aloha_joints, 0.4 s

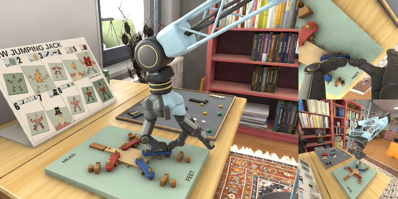R joints -41 77 -61 97 74 66 142, 718 23 48, -12 3 -99, -98 16 13, 3, tips 0 -15 158, 30 113 166, 0 11 160, -30 113 166. Torso joints 661. Base. Camera 931 579 421, -25 -90 -35, -96 28 -1
[-0.711, 1.336, -1.061, 1.686, 1.286, 1.156, 2.483, 0.02, 0.000, -0.015, 0.158, 0.030, 0.113, 0.166, 0.000, 0.011, 0.160, -0.030, 0.113, 0.166, 0.661, 0.000, 0.000, 0.000]

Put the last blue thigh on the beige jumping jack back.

[-0.702, 1.339, -1.049, 1.685, 1.299, 1.149, 2.472, 0.00, 0.000, -0.014, 0.157, 0.030, 0.113, 0.166, 0.000, 0.009, 0.160, -0.030, 0.112, 0.166, 0.661, 0.000, 0.000, 0.000]
